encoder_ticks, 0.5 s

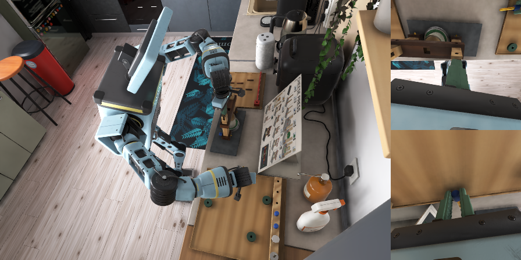R joints 122 49 -123 80 -54 59 106, 553 -306 925, 1 39 -92, -100 1 0, 16. L joints 130 0 -91 74 110 -94 -125, 466 -69 1134, 0 -1 -100, -34 -94 0, 0. Torso joints 458. Base. Camera 570 -783 2028, -21 55 -81, 98 12 -17
3431,2608,652,2959,1433,2720,3258,16,3531,2043,1011,2889,3296,979,622,0,458,0,0,2048

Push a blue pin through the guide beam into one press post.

3480,2620,661,2976,1432,2767,3281,0,3531,2044,1011,2889,3296,979,623,0,458,0,0,2048
